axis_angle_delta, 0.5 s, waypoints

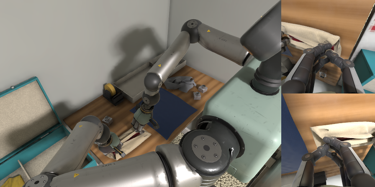R 453 80 50, 17 16 -97, 1 99 17, 0, tips 0 -5 145, 23 -4 144, 0 10 149, -23 -4 144. L 459 244 51, 17 -27 -95, 1 96 -28, 0, tips 0 3 143, 23 0 145, 0 -12 148, -23 1 145. Base. Camera -5 495 886, 53 -50 -69, -70 -71 -3

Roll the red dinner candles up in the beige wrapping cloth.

right position: 0.0 0.0 0.0; gripper: 0.4; thumb: 0.0 -0.7 0.0; index: 0.0 1.4 0.2; middle: 0.0 -0.1 -0.2; ring: 0.0 1.3 0.2
left position: 0.0 0.0 0.0; gripper: 0.3; thumb: 0.0 1.0 0.2; index: 0.0 -1.0 0.2; middle: 0.0 0.3 -0.2; ring: 0.0 -1.0 0.2
base: 0.0 0.0 0.0
